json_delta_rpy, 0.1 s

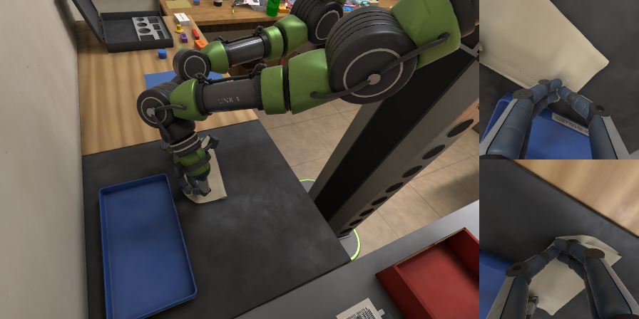R 559 -105 25, 0 1 -100, -79 -62 -1, 0, tips 0 -8 144, 12 1 146, -12 2 146. L 542 39 28, 0 0 -100, -53 85 0, 0, tips 0 6 144, 12 -4 147, -12 -8 148. Base. Camera 585 368 558, -27 -57 -77, -95 30 11

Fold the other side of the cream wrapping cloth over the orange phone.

{"right": {"position": {"x": -0.2, "y": -0.1, "z": 1.6}, "thumb": {"thumb_x": 0.0, "thumb_y": -11.1, "thumb_z": 4.1}, "index": {"index_x": 0.0, "index_y": 11.6, "index_z": 3.7}, "middle": {"middle_x": 0.0, "middle_y": 10.9, "middle_z": 3.4}}, "left": {"position": {"x": 0.2, "y": 0.0, "z": 1.8}, "thumb": {"thumb_x": 0.0, "thumb_y": 11.9, "thumb_z": 4.0}, "index": {"index_x": 0.0, "index_y": -12.3, "index_z": 4.0}, "middle": {"middle_x": 0.0, "middle_y": -12.0, "middle_z": 3.8}}}
